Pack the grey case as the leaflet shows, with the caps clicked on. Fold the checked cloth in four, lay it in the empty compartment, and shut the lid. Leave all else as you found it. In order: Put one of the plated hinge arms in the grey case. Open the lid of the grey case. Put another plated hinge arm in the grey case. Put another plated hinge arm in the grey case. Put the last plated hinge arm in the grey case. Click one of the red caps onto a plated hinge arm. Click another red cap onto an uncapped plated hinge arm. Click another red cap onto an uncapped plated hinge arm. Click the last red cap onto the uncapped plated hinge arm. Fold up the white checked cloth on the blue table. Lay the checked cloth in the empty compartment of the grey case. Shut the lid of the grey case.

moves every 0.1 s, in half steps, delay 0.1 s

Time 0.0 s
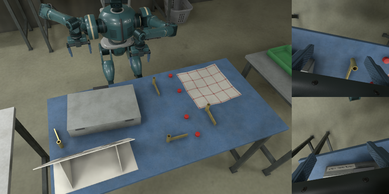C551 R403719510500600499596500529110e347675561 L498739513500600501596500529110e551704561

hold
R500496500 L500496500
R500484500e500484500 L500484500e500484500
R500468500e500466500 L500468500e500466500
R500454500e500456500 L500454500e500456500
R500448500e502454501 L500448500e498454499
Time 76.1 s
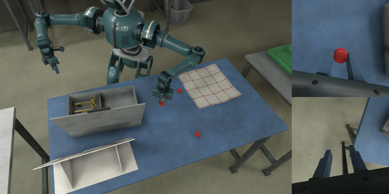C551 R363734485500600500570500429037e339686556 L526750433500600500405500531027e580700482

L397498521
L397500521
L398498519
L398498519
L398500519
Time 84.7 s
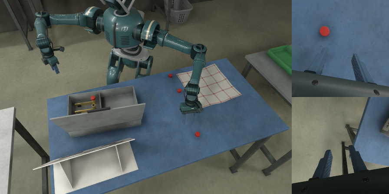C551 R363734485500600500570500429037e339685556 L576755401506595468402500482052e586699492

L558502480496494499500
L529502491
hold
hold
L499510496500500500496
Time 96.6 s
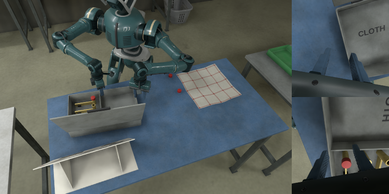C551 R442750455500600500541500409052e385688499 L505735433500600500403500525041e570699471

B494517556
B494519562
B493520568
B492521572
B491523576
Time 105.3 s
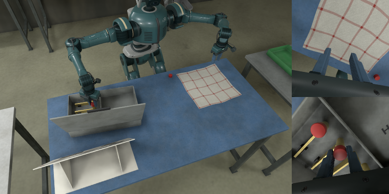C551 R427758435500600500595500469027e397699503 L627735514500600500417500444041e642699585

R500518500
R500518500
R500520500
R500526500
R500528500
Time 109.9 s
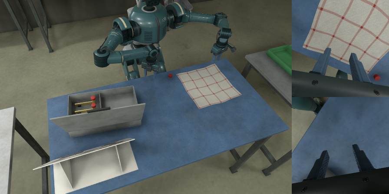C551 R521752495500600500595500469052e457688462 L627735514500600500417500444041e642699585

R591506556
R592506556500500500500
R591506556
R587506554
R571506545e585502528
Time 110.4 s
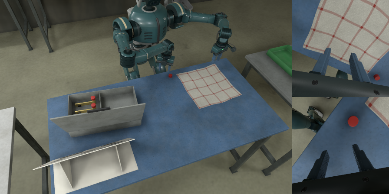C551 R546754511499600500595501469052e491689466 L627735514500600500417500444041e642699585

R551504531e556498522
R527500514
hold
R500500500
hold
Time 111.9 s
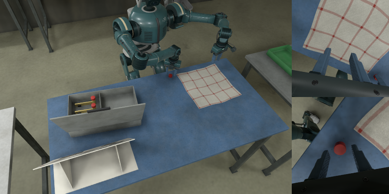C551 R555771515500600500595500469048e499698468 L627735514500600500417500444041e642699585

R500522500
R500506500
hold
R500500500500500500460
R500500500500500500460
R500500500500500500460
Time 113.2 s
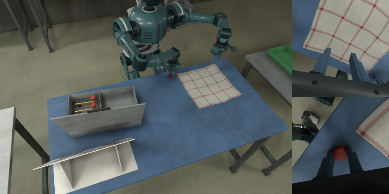C551 R555773515500600500595500469027e499699468 L627735514500600500417500444041e642699585

R497430497
R492416493
R478420484
R464434475
R450452461
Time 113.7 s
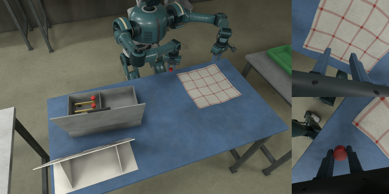C551 R552753512500600500595500469027e491688466 L627735514500600500417500444041e642699585

R435464449
R425476443e400482483
R420480439
R418482439
R420484439
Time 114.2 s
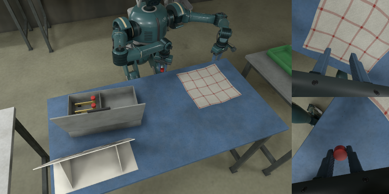C551 R532744497500600500595500469027e462684462 L627735514500600500417500444041e642699585

R420484438
R420484438
R420486439
R420488439500500500500
R420490438e412508543
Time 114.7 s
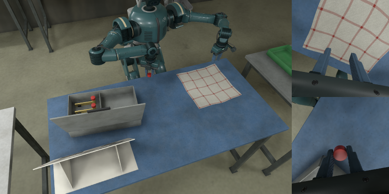C551 R510740480500600500595500469027e432688469 L627735514500600500417500444041e642699585

R420492438
R418496437
R420500438
R418502437
R420504438
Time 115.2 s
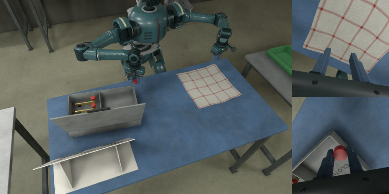C551 R487739463500600500595500469027e413692482 L627735514500600500417500444041e642699585

R420508438
R418510437
R418512437
R420514438
R418516437
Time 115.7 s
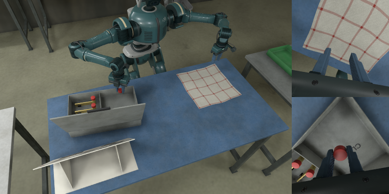C551 R464741445500600500595500469027e405695491 L627735514500600500417500444041e642699585

R420516438
R419516435
R420516438
R420516438
R422514438
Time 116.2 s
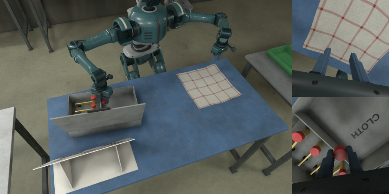C551 R441746428500600500595500469027e404696492 L627735514500600500417500444041e642699585

R439512451
R457508466
R479504482
hold
hold
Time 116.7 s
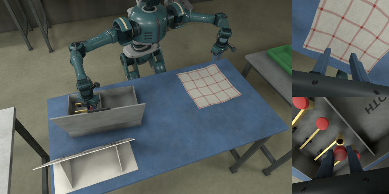C551 R429748418500600500595500469027e406696490 L627735514500600500417500444041e642699585

hold
R502510505
R506522508
R507526511
R507524509
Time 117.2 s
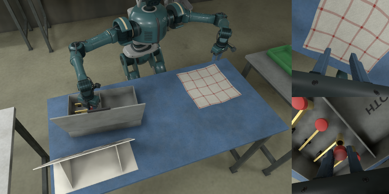C551 R430751419500600500595500469027e405697491 L627735514500600500417500444041e642699585

R502520505
R499516502
R500516500
R500516500
R500516500
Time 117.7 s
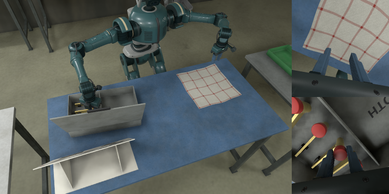C551 R430757420500600500595500469027e405697491 L627735514500600500417500444041e642699585

R500518500
R500526500
R500532500
R500536500
R502522501
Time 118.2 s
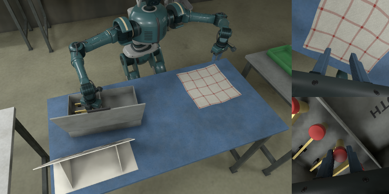C551 R430761420500600500595500469028e405698491 L627735514500600500417500444041e642699585

R502518501
R502518501
hold
hold
R502506501
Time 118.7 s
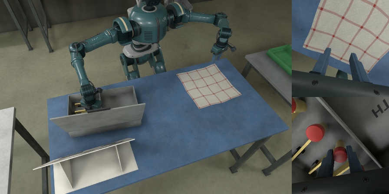C551 R430762420500600499595500469027e405698491 L627735514500600500417500444041e642699585

R502496501
R502484501
R502476501
R502482501
hold
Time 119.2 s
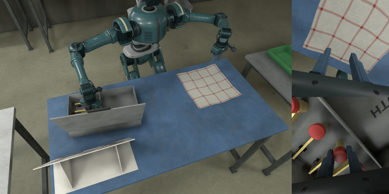C551 R430759420499600500595500469027e405698491 L627735514500600500417500444041e642699585

hold
R502502501 L523504495500476500509
R502510501 L545508493500452500500
R502514501 L554510492499444502500
R502512501501500498515 L555508490500442500500
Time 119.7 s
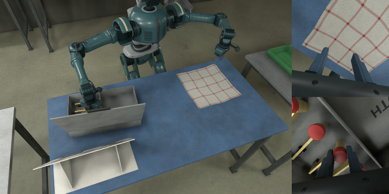C551 R430761420499600500595500469027e405698491 L635736513500600500437500422050e642699585

R502506501501500498514 L552506491500444500500
L550508490500444500500
R499502502 L552508491500444500500
L550508490500444500500
L553508489500444500500
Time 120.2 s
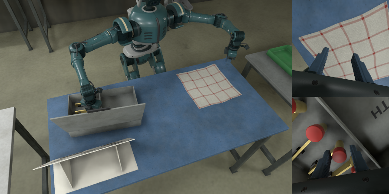C551 R430762420500600500595500469041e405698491 L649738510499600500487500401050e641700583

R500498500 L553508489501444498500
R500480500 L552506491501444498500
R500456500500500500509 L548506492498448499500
R509438503500502500500 L529504496498468499500
R524430509500504500500 L509502499
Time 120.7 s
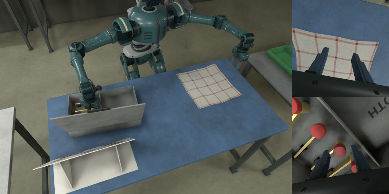C551 R431753421500600500595500469050e405697491 L662740508499600500533500406050e641700578

R549446517500508500500
R571470527502512501500
R588486533502514501500 L500500500500500500500
R595494536500516500500
R597498539500516500500
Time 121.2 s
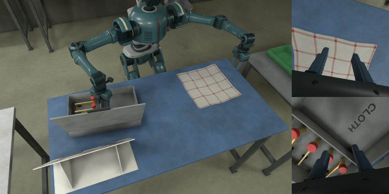C551 R451745428500600500591500458050e407696489 L662740508500600500533500406050e641700578

R597496539500516500500e523494476
R597496539500516500500e530492470
R595496536500516500500e535492468
R595498536501518498500e541494464
R597496537501518498500e546494461
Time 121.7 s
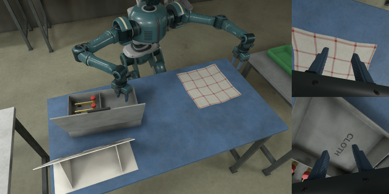C551 R478744439500600499583500444050e415695480 L662740508500600500533500406050e641700578

R597496539500516500500e553494459
R595496538500516500500e559492459
R595496536501516498500
R597496537501516498500
R595498538500516500500
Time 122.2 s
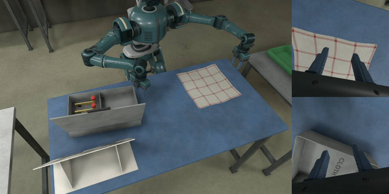C551 R505742449500600500573500432050e432693469 L662740508500600500533500406050e641700578

R595498538500516500500
R595496536501516498500
R597496537501516498500
R597496537500516500500e593486484
R597496537500516500500
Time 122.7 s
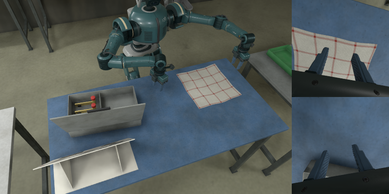C551 R532742460500600500561500421050e457691462 L662740508500600500533500406050e641700578

R595494536500516500500
R595496536498516499500
R597496537498516499500
R597496539501516498500
R595496538501516498500
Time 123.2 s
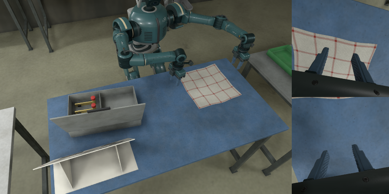C551 R559740471499600500548501412050e484689464 L662740508500600500533500406050e641700578

R595498536498516499500
R595496536498516499500
R592496535499516497500
R575496527499512497500
R553498519499508497500
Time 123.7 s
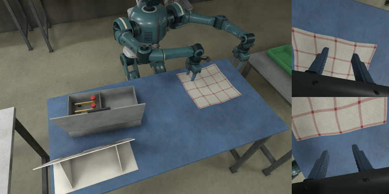C551 R584739481499600500535500406050e509689475 L662740508500600500533500406050e641700578

R526498509
R508500501500502500500
hold
R498500499
R498502499 L500504500
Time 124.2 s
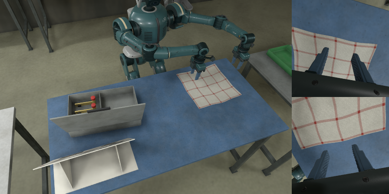C551 R587739482500600500533500405050e512689477 L662740508500600500533500406050e641700578

R501516498 L496518499
R501536498500498500500 L491536497500498500500
R499560497 L486560497
R498580495500498500500 L482578498500498500500
R499588496500496500500 L478586496500498500500
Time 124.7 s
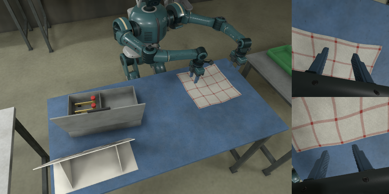C551 R587752481499600500534500406050e512695476 L659753507500600500534500406050e640705580

R499586496 L479584494500496500500e497526503
R499578497 L480578495
R499566497499498497500 L486568497
R500550500 L492552499
R500534500 L497536501
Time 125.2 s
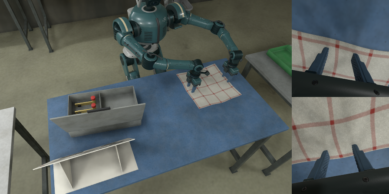C551 R587772480500600500536500407050e512705477 L654773506500600500536500407050e639712579

R499518502 L500518500
R500508500
hold
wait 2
R500508500502500501490 L500508500500500500490
R500508500500500500490 L500506500500500500490
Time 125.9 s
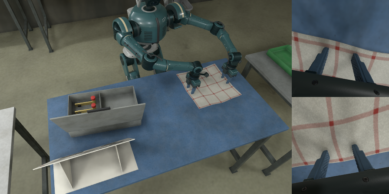C551 R587773480500600500536500407050e513706477 L654774506500600500536500407050e639713579

R500508500499500502500 L500506500499500502490
L502506501
hold
hold
R500506500500500500492 L502506501500500500492
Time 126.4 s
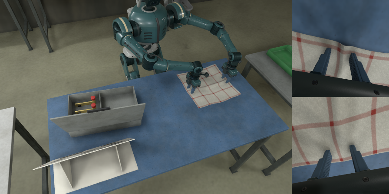C551 R587773480500600500536500407040e513706478 L654774506500600500536500407040e639713579

hold
hold
hold
R498506499500500500490 L500504500500500500492
R498506499500500500490
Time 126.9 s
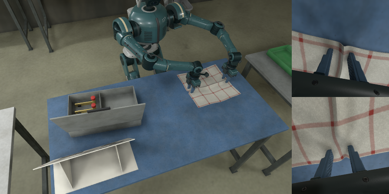C551 R587773480500600500536500407029e513706477 L654774506500600500536500407029e639713579

L502504501
hold
R499504497502500501492 L502504501500500500490
L502504501500500500490
hold
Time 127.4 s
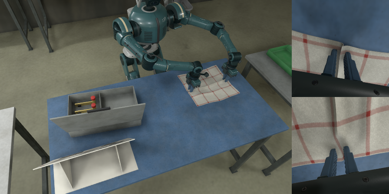C551 R587773480500600500536500407016e513706477 L654774506500600500536500407015e639713579

hold
R500504500499502502492 L502504501500500500492
R500504500499502502492 L502502501500500500492
R498504499500500500500 L502502501500500500494
hold
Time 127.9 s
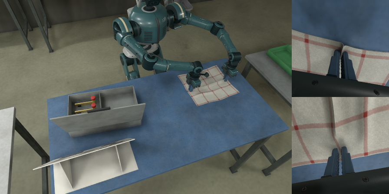C551 R587773480500600500536500407007e513706477 L654774506500600500536500407003e639713579

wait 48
R498502499
hold
R498502499499500502495
hold
hold
hold
hold
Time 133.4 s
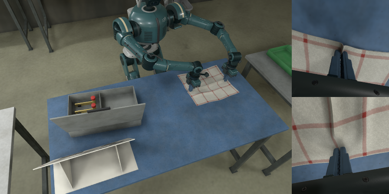C551 R587773480500600500536500407002e513706477 L654774506500600500536500407003e639713580

R500484500 L501484503
R500466500 L501464503
R498450499 L502448501500500500495
R497442501 L500442500
R500432500 L500434500
